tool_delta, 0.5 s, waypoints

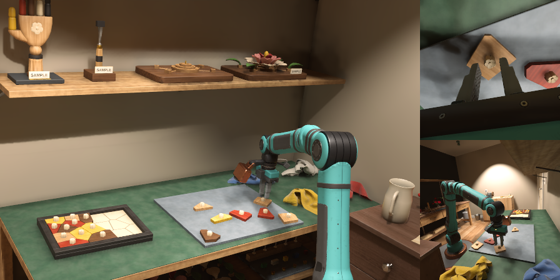R 321 838 1940, 0 100 -1, 46 0 -89, 30. Camera 896, 3 30 95, 99 -10 0

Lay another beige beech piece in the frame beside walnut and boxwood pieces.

R499500519
